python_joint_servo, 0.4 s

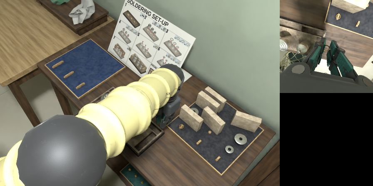R joints 159 34 0 108 -40 -55 23, 659 -456 155, 0 0 -100, -19 -98 0, 15. Torso joints 506. Camera 199 -687 977, 49 36 -79, 60 -80 0
arm.servo_j([2.781, 0.602, -0.008, 1.886, -0.706, -0.953, 0.405])
arm.gripper.move(0.015)
torso.move(0.506)

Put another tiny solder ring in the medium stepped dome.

arm.servo_j([2.784, 0.521, 0.062, 1.984, -0.666, -0.902, 0.515])
arm.gripper.move(0.013)
